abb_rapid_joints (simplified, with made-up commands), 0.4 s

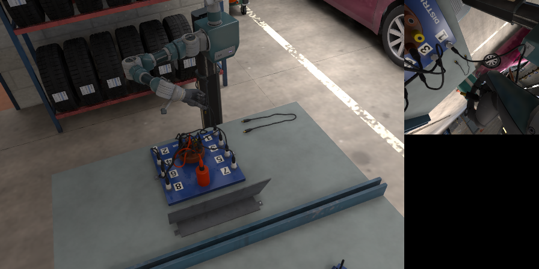R joints 76 89 -70 100 -38 73 7, 483 -304 251, 75 57 -33, -65 57 -50, 3, tips 18 34 106, 19 58 108, 7 45 63, -10 42 56, -22 42 51. Torso joints 728. Base. Camera 1646 -863 1283, -67 30 -68, 48 87 -9
MoveAbsJ [76.4,88.9,-70.1,100.4,-38.4,72.6,6.7], v10, fine, tool0;
g_MoveTo 2.9;
Set_thumb [17.6,33.5,105.9];
Set_index [19.3,58.2,108.1];
Set_middle [6.6,44.7,62.8];
Set_ring [-9.7,42.3,56.0];
Set_little [-21.9,41.5,50.9];
Set_torso [728.3];
Set_base [0.0,0.0,0.0];

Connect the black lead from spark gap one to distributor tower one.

MoveAbsJ [70.6,96.9,-76.0,102.5,-25.1,62.9,4.7], v150, fine, tool0;
g_MoveTo 0.0;
Set_thumb [19.8,49.4,97.1];
Set_index [21.6,40.9,97.4];
Set_ring [-9.8,42.1,56.0];
Set_little [-21.4,41.1,51.8];
